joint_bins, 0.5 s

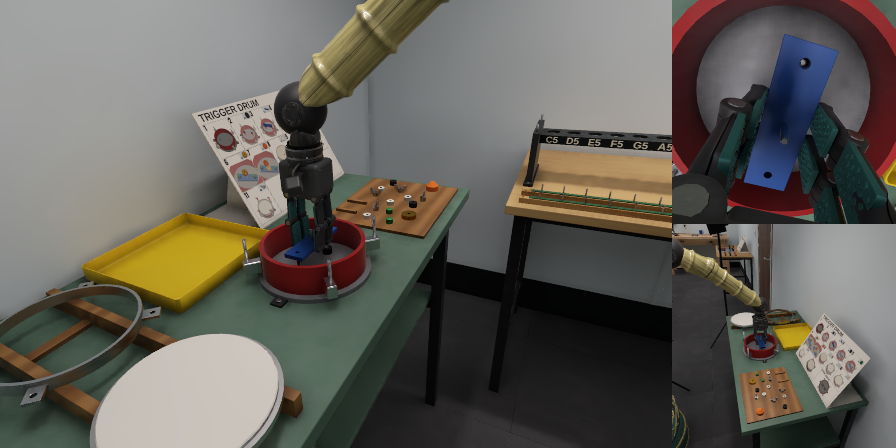R joints 135 -4 9 86 -5 -49 -74, 842 -98 66, 0 1 -100, 100 -5 0, 37. Torso joints 528. Base. Camera 491 482 417, 41 -80 -44, -90 -43 -6

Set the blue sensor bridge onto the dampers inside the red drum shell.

125 128 128 128 127 131 128 62 128 128 128 128
